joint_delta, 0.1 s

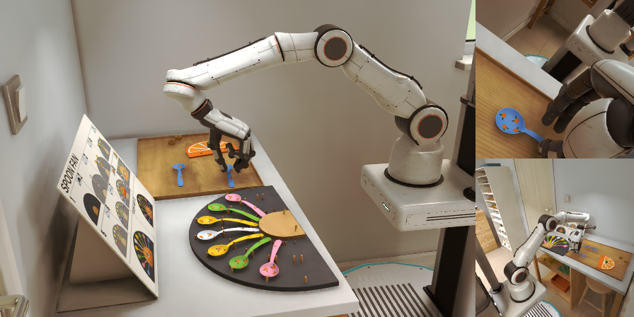R joints 2 45 63 -58 139 121, 610 -53 46, 0 -1 -100, -100 -8 0, 19, tips 21 46 177, 33 86 178, 9 86 178, -14 57 94, -30 55 84. Torso joints 387. Base. Camera 732 1252 627, -10 -91 -39, -99 12 -2

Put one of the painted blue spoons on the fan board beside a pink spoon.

R498508490498504499499t500500500i500500500m500500500r500500500l500500500 B500500500
